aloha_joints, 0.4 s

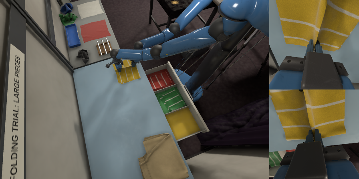R joints -39 37 54 -1 -76 4, 570 170 844, 20 15 -97, 57 -82 -1, 11. L joints 3 47 36 0 -83 -149, 682 249 841, 0 0 -100, -57 82 0, 10. Torso joints 694. Base. Camera 360 827 1826, 13 -39 -91, -97 -23 -4
[0.054, 0.823, 0.631, -0.004, -1.452, -2.592, 0.11, -0.672, 0.653, 0.934, -0.013, -1.335, 0.072, 0.11, 0.694, 0.000, 0.000, 0.000]

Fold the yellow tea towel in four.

[0.054, 0.821, 0.632, -0.004, -1.451, -2.592, 0.06, -0.673, 0.653, 0.933, -0.013, -1.334, 0.073, 0.06, 0.702, 0.000, 0.000, 0.000]
